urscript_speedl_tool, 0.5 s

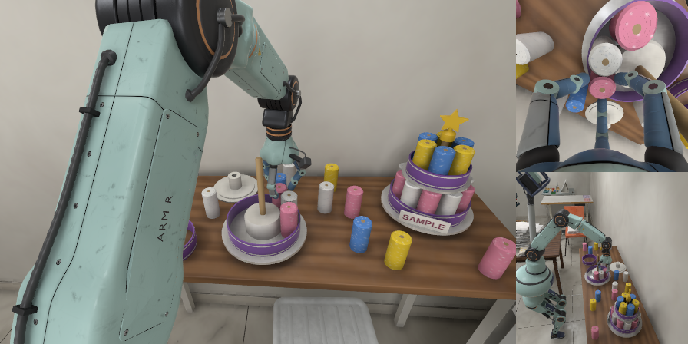R 28 436 586, -1 100 0, -99 -1 -11, 43, tips 0 -29 146, 26 14 146, -26 15 146. Base. Camera 559, -4 55 84, 100 7 0

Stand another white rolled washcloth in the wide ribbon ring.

speedl(in_tool([-0.008, -0.002, -0.051, 0.00, 0.00, 0.04]), a=5)
rq_move(166)
set_thumb([0.000, -0.006, 0.000])
set_index([0.004, 0.003, 0.000])
set_middle([-0.002, 0.002, 0.000])
set_base([0.000, 0.000, 0.000])
